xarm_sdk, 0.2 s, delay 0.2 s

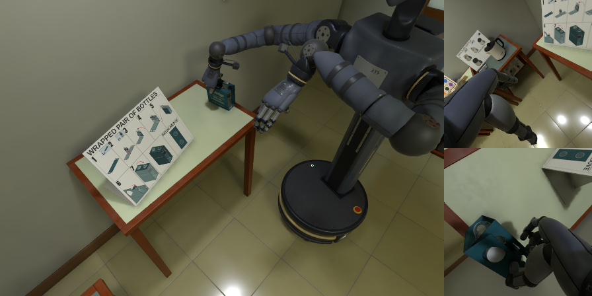R 425 -545 136, -41 -45 -79, 76 31 -57, 28, tips 16 17 107, 16 77 108, 6 43 74, -10 40 66, -22 39 59. L 509 -24 382, 0 0 -100, -100 0 0, 96, tips 15 12 123, 21 -106 124, 4 -106 125, -13 -107 122, -28 -104 102. Base. Camera 928 425 981, -29 -56 -78, -86 51 -5
right.set_servo_cartesian([425.5, -545.3, 136.5, -144.3, 12.5, 120.9])
right.set_gripper_position(252)
right.move_thumb(16.2, 16.6, 107.0)
right.move_index(16.5, 76.7, 107.6)
right.move_middle(6.3, 43.5, 74.1)
right.move_ring(-9.6, 40.2, 66.1)
right.move_little(-21.6, 38.6, 59.1)
left.set_servo_cartesian([508.9, -24.0, 381.9, 180.0, 0.0, -90.0])
left.set_gripper_position(850)
left.move_thumb(15.1, 12.0, 123.1)
left.move_index(21.1, -105.7, 124.2)
left.move_middle(4.0, -106.2, 125.3)
left.move_ring(-12.5, -106.9, 121.6)
left.move_little(-28.1, -104.5, 102.2)
base.move(0.0, 0.0, 0.0)

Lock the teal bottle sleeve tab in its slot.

right.set_servo_cartesian([427.9, -544.3, 135.2, -144.9, 12.3, 120.8])
right.set_gripper_position(234)
right.move_thumb(16.1, 18.1, 106.0)
right.move_index(16.5, 76.1, 107.6)
right.move_middle(6.3, 43.7, 73.4)
right.move_ring(-9.7, 40.2, 66.2)
right.move_little(-21.1, 38.8, 58.3)
left.set_servo_cartesian([508.9, -24.1, 381.9, 180.0, 0.0, -90.0])
